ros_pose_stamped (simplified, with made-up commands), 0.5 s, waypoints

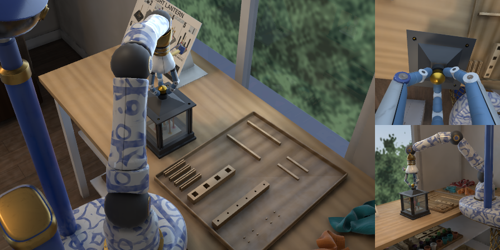R 423 373 226, -1 0 -100, -39 -92 0, 26, tips 0 -21 146, 18 11 147, -19 11 147. Base. Camera -212 -591 1135, 44 58 -68, 79 -61 0
pose: {position: {x: 0.4229, y: 0.3730, z: 0.2262}, orientation: {x: -0.980, y: 0.201, z: 0.003, w: 0.001}}
gripper: {position: 0.0260}
thumb: {thumb_x: 0.0000, thumb_y: -0.0207, thumb_z: 0.1463}
index: {index_x: 0.0178, index_y: 0.0112, index_z: 0.1468}
middle: {middle_x: -0.0185, middle_y: 0.0106, middle_z: 0.1472}
base: {forward: 0.0000, left: 0.0000, turn_left: 0.000}

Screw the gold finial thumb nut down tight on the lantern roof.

pose: {position: {x: 0.4225, y: 0.3728, z: 0.2254}, orientation: {x: -0.945, y: -0.328, z: 0.002, w: -0.001}}
gripper: {position: 0.0378}
thumb: {thumb_x: 0.0000, thumb_y: -0.0265, thumb_z: 0.1464}
index: {index_x: 0.0237, index_y: 0.0128, index_z: 0.1463}
middle: {middle_x: -0.0230, middle_y: 0.0137, middle_z: 0.1464}
base: {forward: 0.0000, left: -0.0001, turn_left: 0.000}
